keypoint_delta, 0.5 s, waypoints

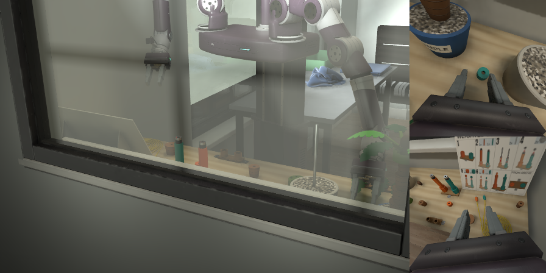R -212 495 1993, -14 67 -73, -98 1 20, 38. L 435 713 1380, -31 65 -69, -91 0 41, 47. Base. Camera 766, -1 34 94, 100 3 0

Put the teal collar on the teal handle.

R500500500 L473529482499500498499499498 B500500500
